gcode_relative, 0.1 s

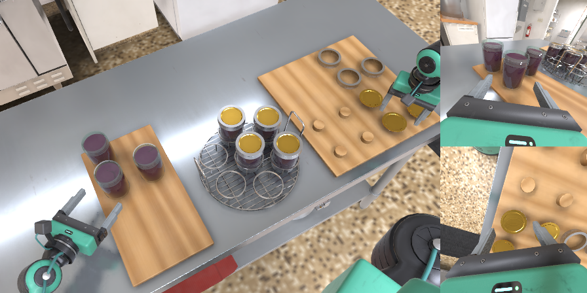R 225 -723 71, 1 1 -100, 99 17 1, 84. L 650 -21 68, 33 -91 -24, -94 -34 0, 92. Base. Camera 194 31 882, 35 -38 -86, -75 -66 -2

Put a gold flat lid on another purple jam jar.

T2 G91 G1 X2.0 Y-3.3 Z-1.3
